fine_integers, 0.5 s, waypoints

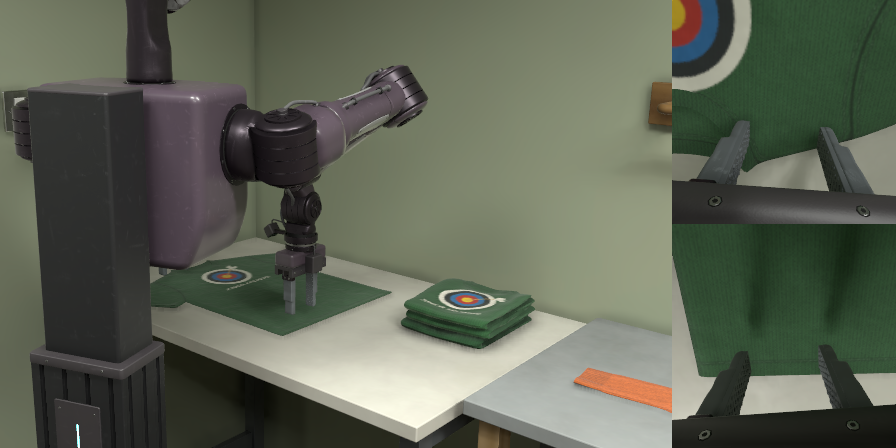R 444 -91 819, -1 0 -100, 96 -28 -1, 56. L 588 300 810, 0 0 -100, -94 35 0, 56. Base. Camera -1099 -752 1422, 91 34 -25, 36 -93 2
44440,-9123,81931,-25111,-18840,93,5572,58798,29954,80995,17973,-25763,42,5572,0,0,0

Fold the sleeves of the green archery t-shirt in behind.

44413,-9317,80395,-25738,-18014,16,5572,58890,29928,80398,17942,-25789,37,5572,-15,-1,-5
